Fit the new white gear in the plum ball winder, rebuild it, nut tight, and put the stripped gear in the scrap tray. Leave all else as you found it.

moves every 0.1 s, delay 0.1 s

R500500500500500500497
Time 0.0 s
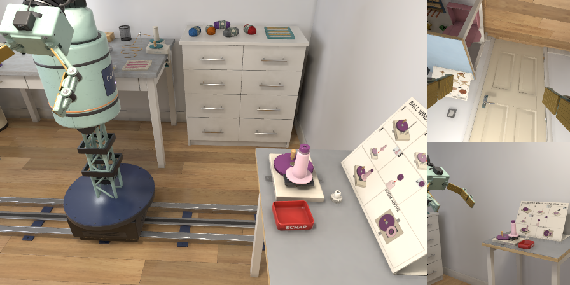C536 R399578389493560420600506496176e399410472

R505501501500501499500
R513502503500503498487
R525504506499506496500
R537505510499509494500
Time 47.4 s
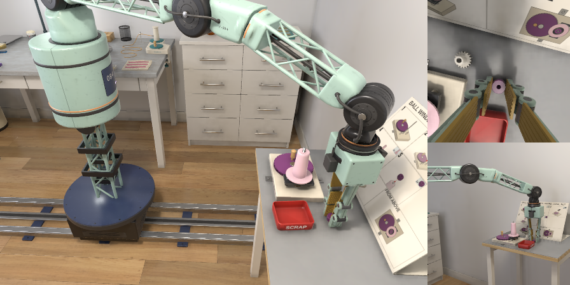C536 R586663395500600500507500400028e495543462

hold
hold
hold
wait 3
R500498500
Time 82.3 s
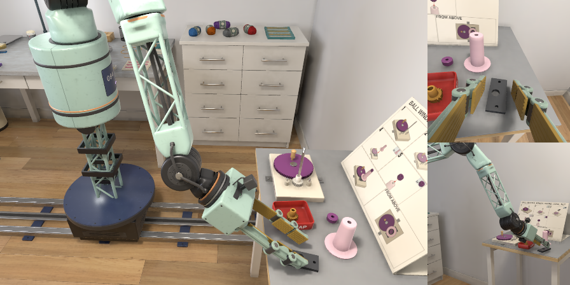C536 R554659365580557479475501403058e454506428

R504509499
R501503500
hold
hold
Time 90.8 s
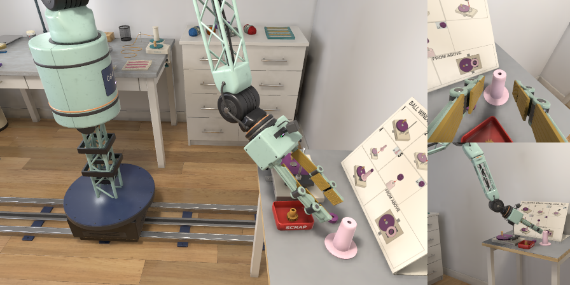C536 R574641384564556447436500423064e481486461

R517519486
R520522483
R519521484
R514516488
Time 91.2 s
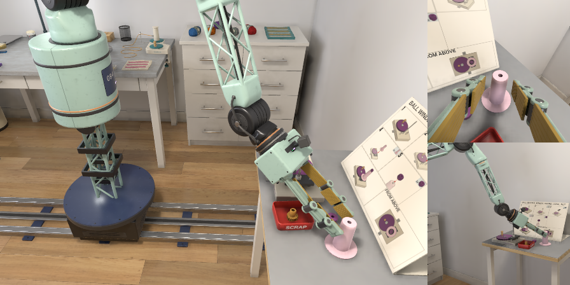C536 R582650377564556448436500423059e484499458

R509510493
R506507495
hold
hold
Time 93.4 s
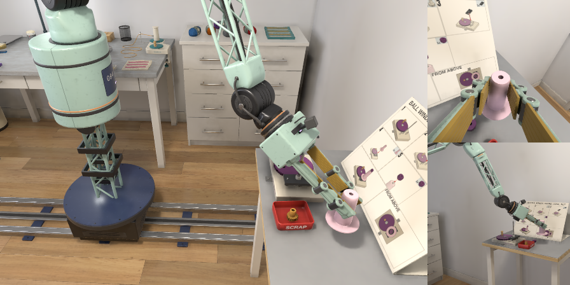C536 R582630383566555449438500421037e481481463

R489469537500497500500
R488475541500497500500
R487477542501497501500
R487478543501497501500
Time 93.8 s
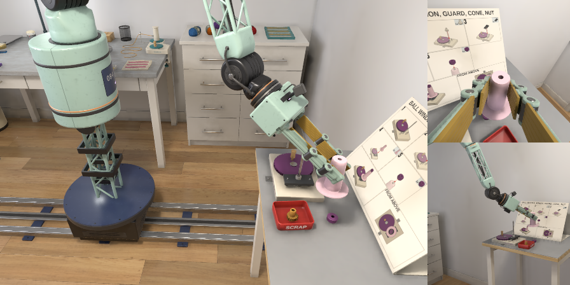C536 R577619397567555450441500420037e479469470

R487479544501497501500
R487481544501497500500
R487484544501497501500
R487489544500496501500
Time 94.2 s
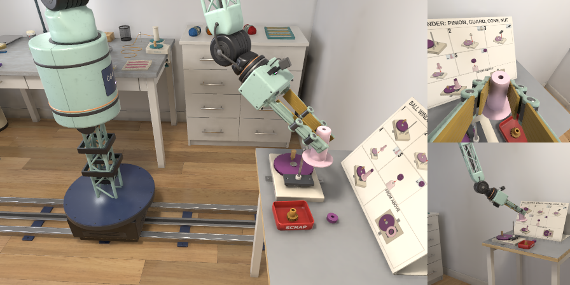C536 R571610416569555453444500417037e476456480

R490498535
R494507521
R498511509501499500500
R499507503
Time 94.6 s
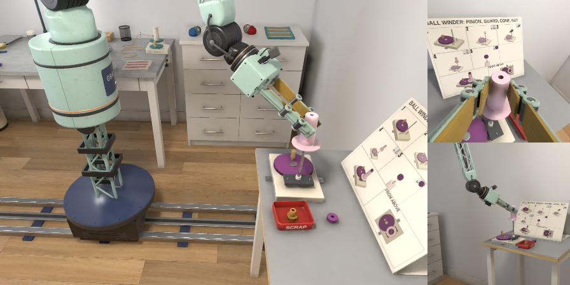C536 R568611428570555455446499416037e477451486

hold
hold
hold
R500502500
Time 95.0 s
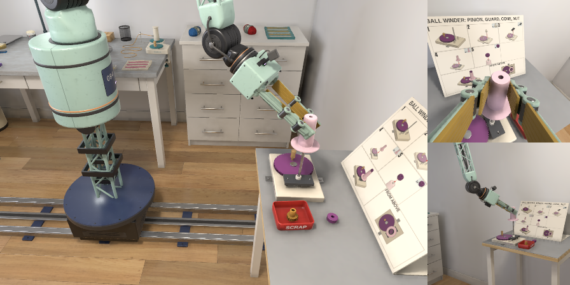C536 R568611429570556455446500416037e477452486

R500504500
R500506500
R500506500
R500505500
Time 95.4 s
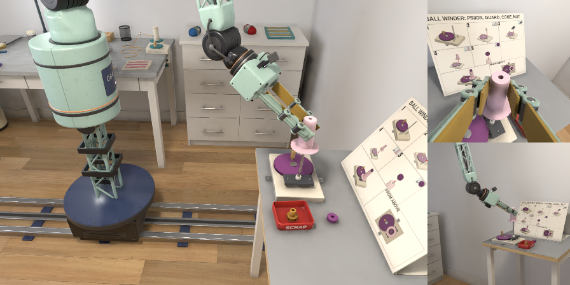C536 R568613429570556455446500416037e478454485

R500503500
R500502500
hold
hold
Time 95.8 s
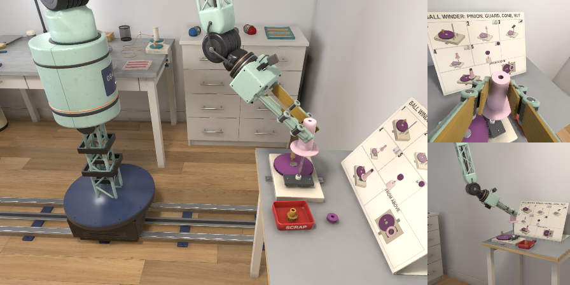C536 R568614429570556455446500416037e479454485

hold
R500507500
R500516500
R500527500
R500535500
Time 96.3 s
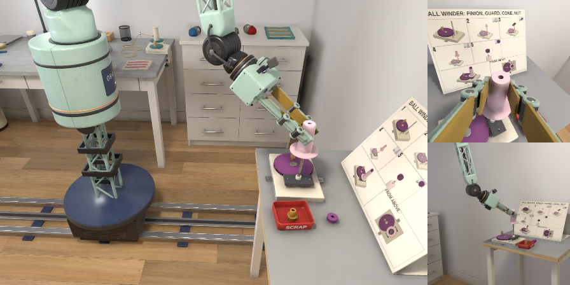C536 R568619429570556456446500416037e482460483

R500539500
R500538500
R500529500
R500521500
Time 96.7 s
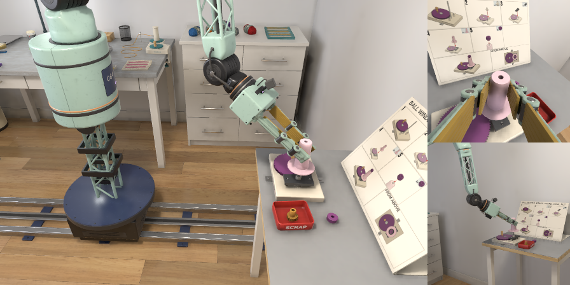C536 R568635429570556455446500416037e488474479

R500514500
R500509500
hold
hold
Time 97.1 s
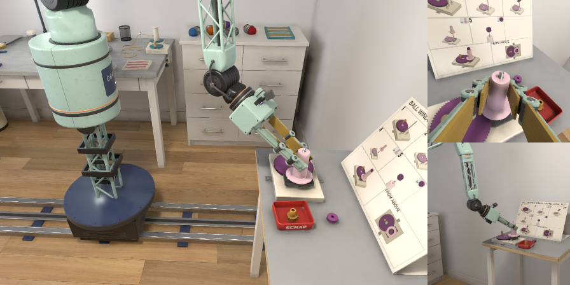C536 R568640429570556455446500416037e489477478

hold
R500502500500500500523
hold
R500501500
hold
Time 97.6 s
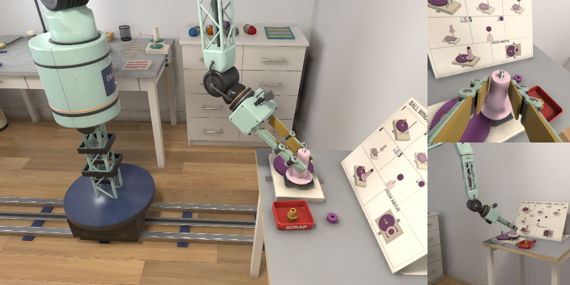C536 R568641429570556455446500416057e490478478

hold
hold
R500496500
R499487500
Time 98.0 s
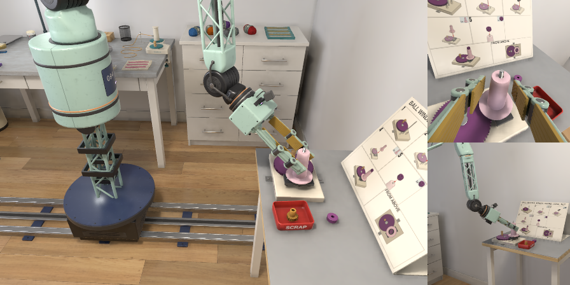C536 R568640429570555455446500416060e489477478

R499474500
R500459500
R501450498501499503500
R503448495501498506500
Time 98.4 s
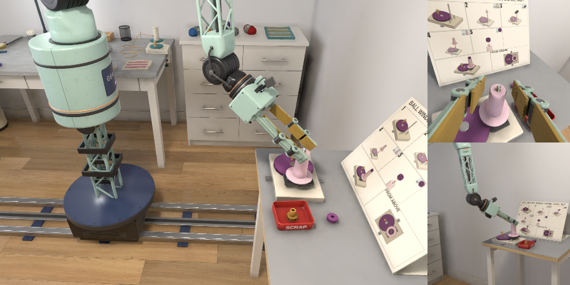C536 R568624428570556456447499415060e483463482

R505459489502497511497
R508479485502496517500
R509498482503494519500
R509511482504493520500
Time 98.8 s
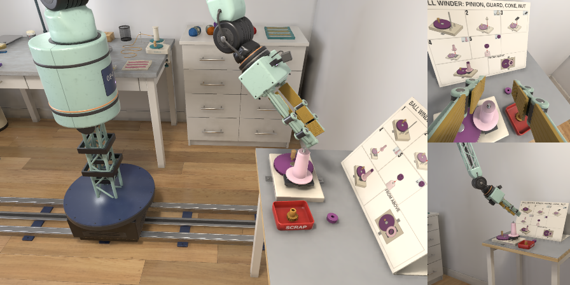C536 R571614423559571461453491412057e475450485

R508515482504493518500
R508516486504494515500
R505516486503495514497
R506517484504494514500
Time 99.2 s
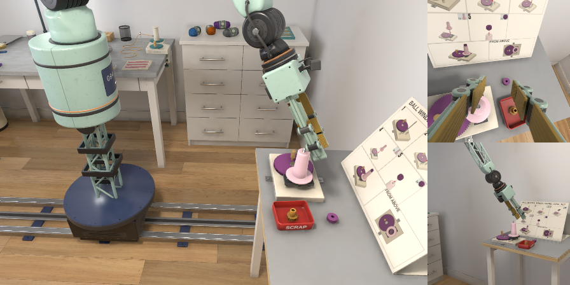C536 R574621416543585471465486407054e477456481

R507520482505492515500
R509522481506491516500
R509522482507491516497
R509522483507492515500
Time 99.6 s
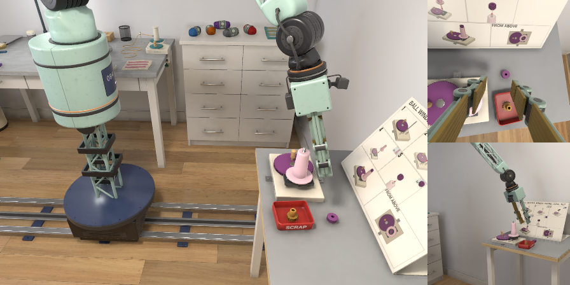C536 R577630408524596484480489403051e484473473

R508523483506492513500
R509522485505493511500
R509521486504494508500
R509522487503496506500
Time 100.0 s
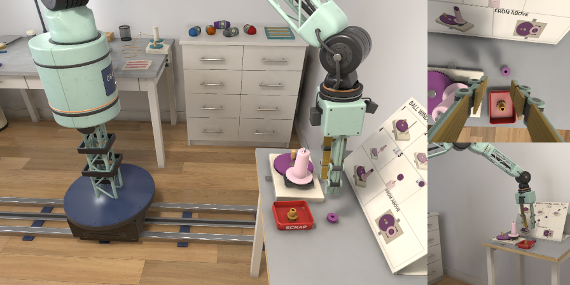C536 R581637402508600495492495400051e489492468

R509521488503497504500
R510521489502497504500
R509520490501498502500
R509517493500499501500
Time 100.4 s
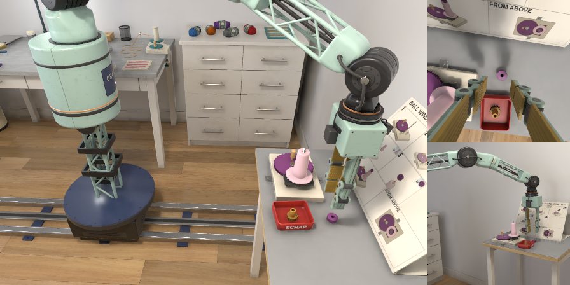C536 R585646397500600500498500400051e494524463

R505510495
hold
R501500499
hold
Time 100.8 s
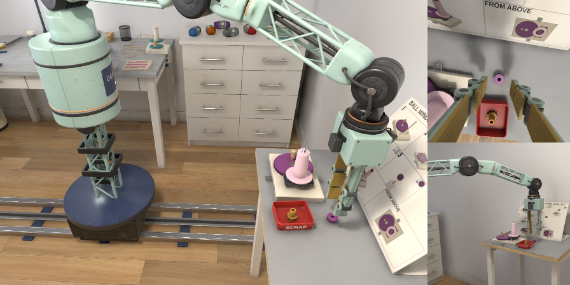C536 R586649396499600500498500400051e495531462

hold
R500508500500495499496
R500518500500490499493
R500529499500489500500
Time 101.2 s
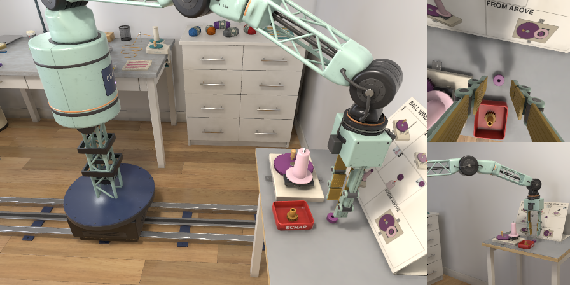C536 R586652396500600500505500400048e495533462

R501531499500489500500
R501525499
R500515500
R500505500
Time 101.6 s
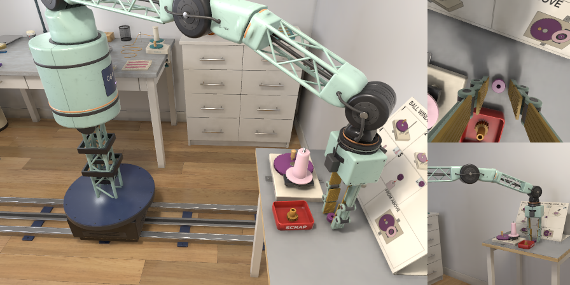C536 R586662395500600501515501401044e495543462

hold
hold
hold
R500501500500499500500
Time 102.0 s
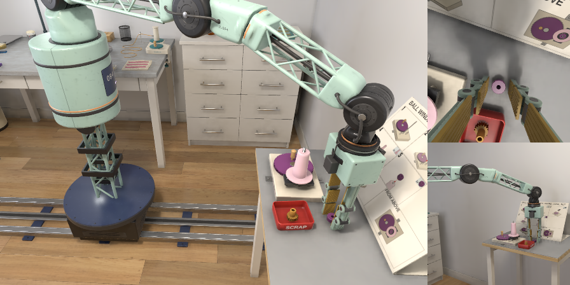C536 R586663395500600500515500401044e495543462

R500501500500499500460
R500500500500500500460
R500500500500500500460
R500500500500500500463
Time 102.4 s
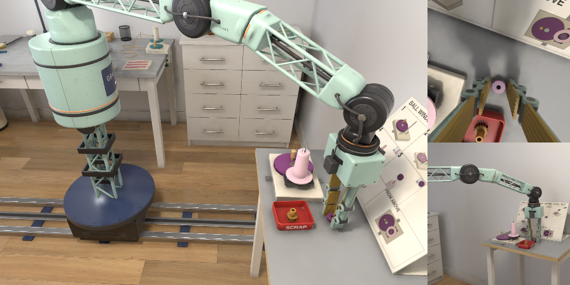C536 R586663395500600500516500401029e495543462

hold
hold
R500495500500499500500
R500487500500497500500
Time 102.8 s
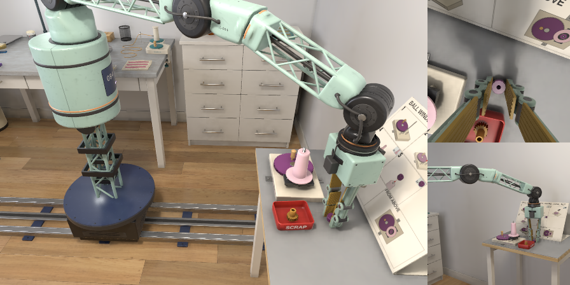C536 R586663395500600500516500401028e495543462

R500473500500493500500
R500459500500488500500
R499448502500484501500
R497445504500481501500
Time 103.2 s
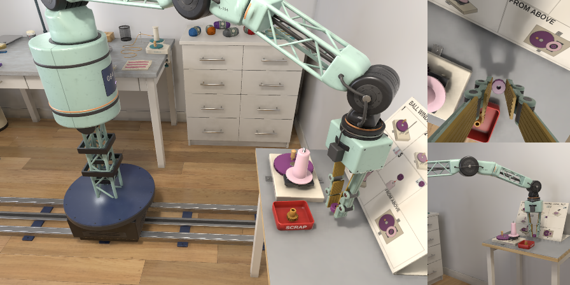C536 R586647395501600499533499405028e495526462

R495451509501475501500
R492458514501468501500
R490470519501464502500
R487480523501462502500
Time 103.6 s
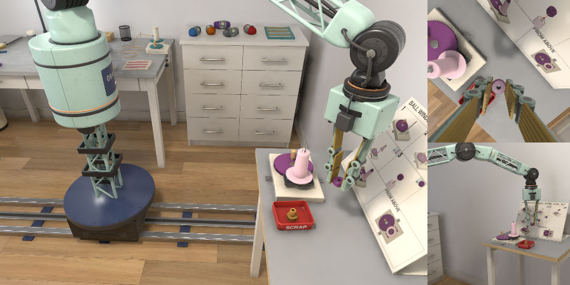C536 R583629401501600499571499429028e492504466

R487488524500462502500
R486490525501461501500
R487490525501461501500
R486490524501461501500
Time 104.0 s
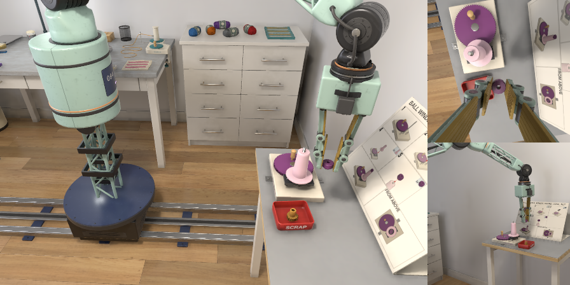C536 R578624411501600499598499481028e490486472

R486489524501462502500
R487489524501462502500
R487490524501462501500
R487493524501462501500
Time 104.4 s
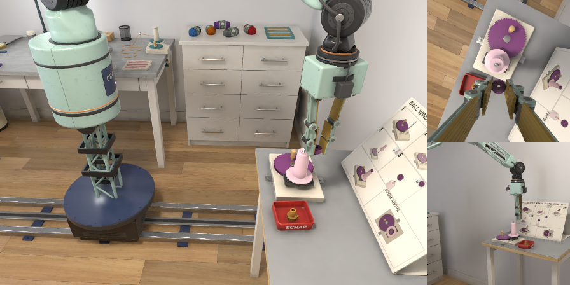C536 R572620422501600499592499538028e487473478

R490497520501469501500
R493504513501479501500
R496507506501489502500
R498504502501496501500
